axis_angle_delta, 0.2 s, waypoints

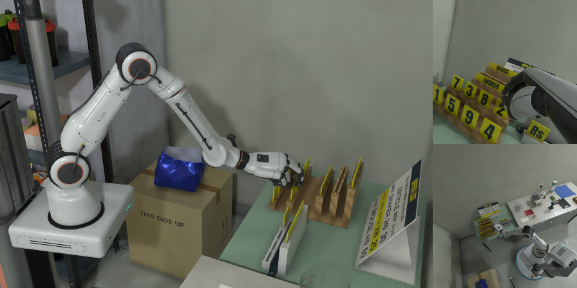R 698 328 959, 45 30 -84, 89 -7 45, 4, tips 27 83 165, 30 113 178, 6 102 178, -14 54 83, -30 54 77. Base. Camera 678 -1061 1849, -15 87 -48, 99 17 1

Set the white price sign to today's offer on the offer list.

position: 0.1 -0.1 -1.7; rotation: 0.60 -0.59 0.54 0.3; gripper: 0.3; thumb: 0.0 0.0 0.0; middle: 0.0 0.0 0.0; ring: 0.0 -0.1 0.0; little: 0.1 0.0 0.0
base: 0.0 0.0 0.0
